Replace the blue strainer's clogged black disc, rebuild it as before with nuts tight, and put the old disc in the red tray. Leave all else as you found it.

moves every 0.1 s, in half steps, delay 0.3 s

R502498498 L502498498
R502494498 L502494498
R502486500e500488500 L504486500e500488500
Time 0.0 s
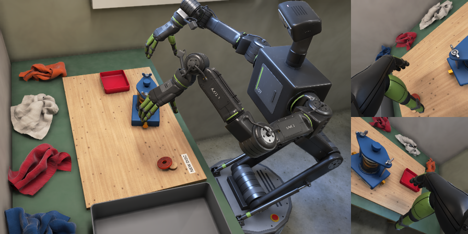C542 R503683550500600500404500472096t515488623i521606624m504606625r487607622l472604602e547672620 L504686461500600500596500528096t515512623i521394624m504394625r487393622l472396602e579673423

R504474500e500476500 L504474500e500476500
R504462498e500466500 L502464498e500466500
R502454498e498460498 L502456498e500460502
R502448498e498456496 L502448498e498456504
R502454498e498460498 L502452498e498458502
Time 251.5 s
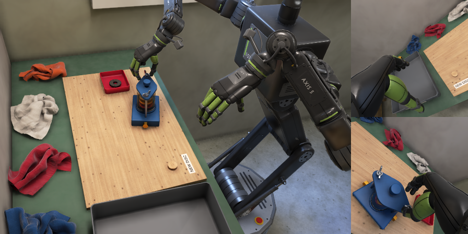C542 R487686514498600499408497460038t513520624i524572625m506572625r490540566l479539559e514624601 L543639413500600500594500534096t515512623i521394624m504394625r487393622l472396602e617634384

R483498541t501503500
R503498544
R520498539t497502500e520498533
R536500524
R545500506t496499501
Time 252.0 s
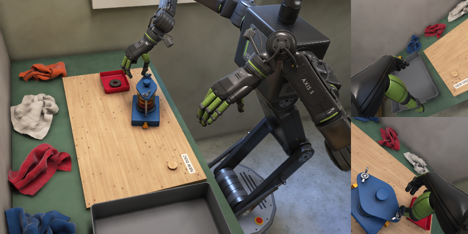C542 R479686519498600499408497461035t518522624i524572625m506572625r490540566l479539559e516626605 L543639413500600501594500534096t515512623i521394624m504394625r487393622l472396602e617634384

R540500485t498498501
R527498467t499498501
R507498458t501498500
R487500459t502498500
R471500475
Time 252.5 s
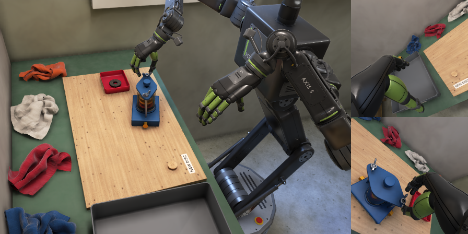C542 R488686520497600499408497461035t513523625i524572625m506572625r490540566l479539559e517625607 L543639413500600500594500534096t515512623i521394624m504394625r487393622l472396602e617634384

R460498492t503501500
R463496514e504500508
R471498532t501503499e511498521
R489498543
R509498546t498503499
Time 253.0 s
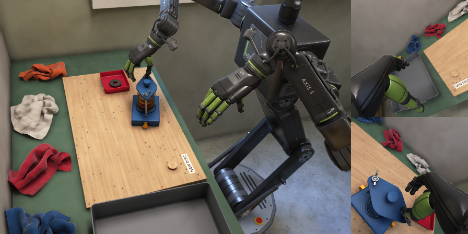C542 R481686513498600499408498460039t515519625i524572625m506572625r490540566l479539559e513625599 L543639412500600501594500534096t515512623i521394624m504394625r487393622l472396602e617634384

R527498536
R542500520t497499500
R544500495
R537500475t499497501
R518500462t500497501
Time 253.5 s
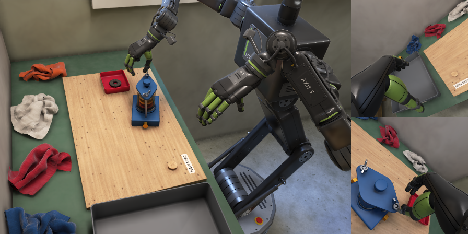C542 R482686522498600499408497461033t515524624i524572625m506572625r490540566l479539559e518626607 L543639413500600500594500534096t515512623i521394624m504394625r487393622l472396602e617634384

R501498458t501497501
R480498467t502499500e483490460
R467498479
R461498501
R465498521t501503500
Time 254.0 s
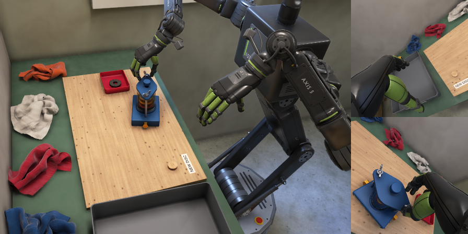C542 R486687514498600499408498460038t513519625i524572625m506572625r490540566l479539559e514624600 L543639413500600500594500534096t515512623i521394624m504394625r487393622l472396602e617634384

R477498539
R496498545t500503499
R517500540t498502499
R533500527
R540502508
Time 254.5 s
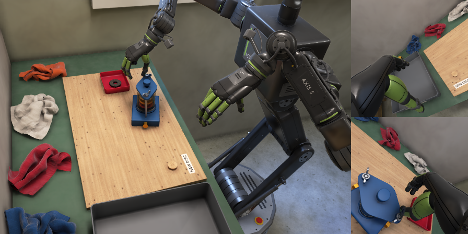C542 R479687518498600499408497461036t517521625i524572625m506572625r490540566l479539559e515625602 L543639413500600501594500534096t515512623i521394624m504394625r487393622l472396602e617634384

R538502490t498497501
R528500481t499496501
R516498478t501496501e488490474
R506498477
R499498478
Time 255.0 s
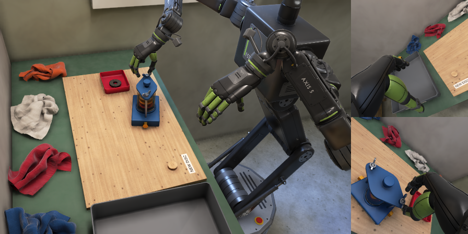C542 R487687520498600499408497461035t513523624i524572625m506572625r490540566l479539559e517626606 L543639413500600500594500534096t515512623i521394624m504394625r487393622l472396602e617634384

R494498481t503500500
R489498483t504501500
R486498486t505502500
R482498491t505504500
R480498497
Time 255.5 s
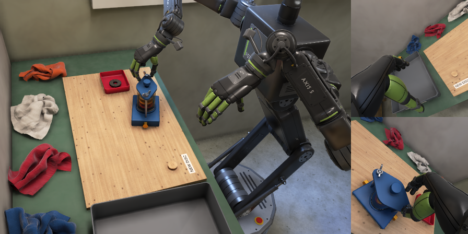C542 R487687514498600499408497460040t513518625i524572625m506572625r490540566l479539559e514625600 L543639413500600500594500534096t515512623i521394624m504394625r487393622l472396602e617634384

R478498501t503507500
Rt502509499
R493498502t501512499
Rt500514498
Rt499515498
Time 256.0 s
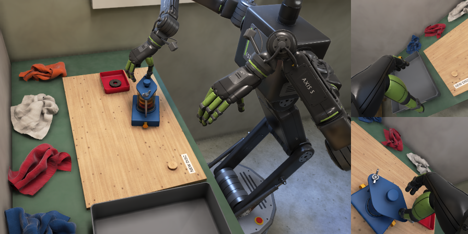C542 R483687513498600499408498460044t517513625i524572625m506572625r490540566l479539559e513625599 L543639413500600500594500534096t515512623i521394624m504394625r487393622l472396602e617634384

Rt499516498
Rt498516498
hold
Rt497515497
R499496504t497515497
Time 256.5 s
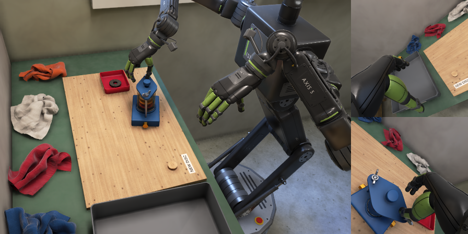C542 R482687513498600499408498460039t517518625i524572625m506572625r490540566l479539559e513625599 L543639413500600501594500534096t515512623i521394624m504394625r487393622l472396602e617634384

R507496505
R514492503
R518484502
R519472507t498506498
R516454514t498501499e513474511
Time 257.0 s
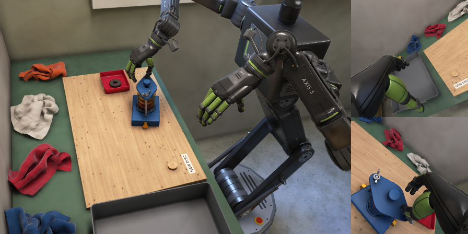C542 R484688513498600499408498460032t516525624i524572625m506572625r490540566l479539559e513625599 L543639413500600501594500534096t515512623i521394624m504394625r487393622l472396602e617634384

R516440521t500492502
R521432531t501489502
R522430538
R524430541t501495501
R522432540
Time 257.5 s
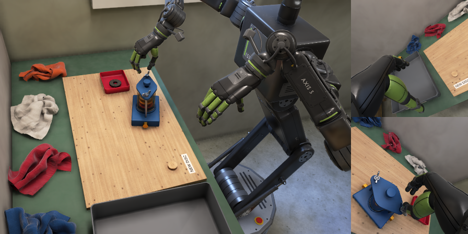C542 R489674517497600498408497461031t514527624i524572625m506572625r490540566l479539559e517620604 L543639413500600501594500534096t515512623i521394624m504394625r487393622l472396602e617634384

R520436537e530482530
R518446532e527482525
R515462523e518490515
R510478514502500501500
hold
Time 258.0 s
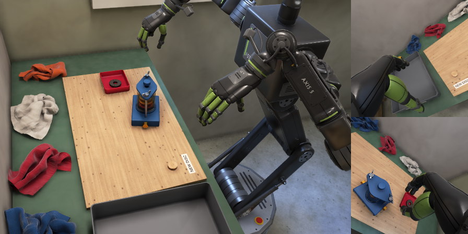C542 R494657527497600498408497460036t515522624i524572625m506572625r490540566l479539559e526615614 L543639413500600500594500534096t515512623i521394624m504394625r487393622l472396602e617634384

R501496503
hold
R502498501
hold
hold
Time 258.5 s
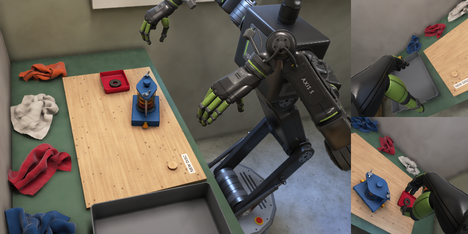C542 R495654528497600499408497460036t515522624i524572625m506572625r490540566l479539559e527615615 L543639413500600500594500534096t515512623i521394624m504394625r487393622l472396602e617634384

hold
hold
hold
hold
hold
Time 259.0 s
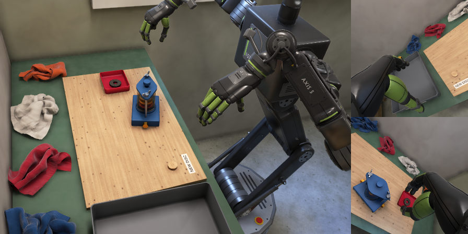C542 R495654528497600499408497460036t515522624i524572625m506572625r490540566l479539559e527615615 L543639413500600500594500534096t515512623i521394624m504394625r487393622l472396602e617634384

hold
hold
hold
hold
hold
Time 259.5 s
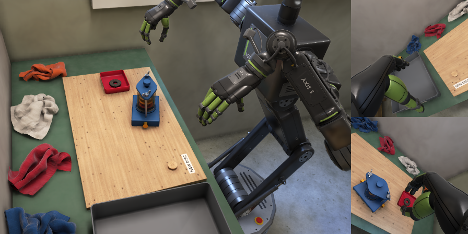C542 R495654528497600499408497460036t515522624i524572625m506572625r490540566l479539559e527615615 L543639413500600500594500534096t515512623i521394624m504394625r487393622l472396602e617634384

done
